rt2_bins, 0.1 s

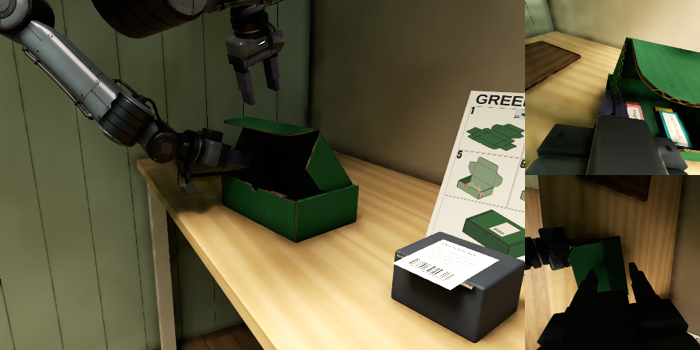R 387 7 262, 32 30 -90, 92 15 37, 58. L 374 69 107, 94 15 -31, 15 -99 -1, 6. Base. Camera -12 -736 322, 46 85 -28, 88 -48 0

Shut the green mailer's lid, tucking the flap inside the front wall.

0 128 128 128 128 128 128 97 128 128 128 128 128 128 243 128 128 128
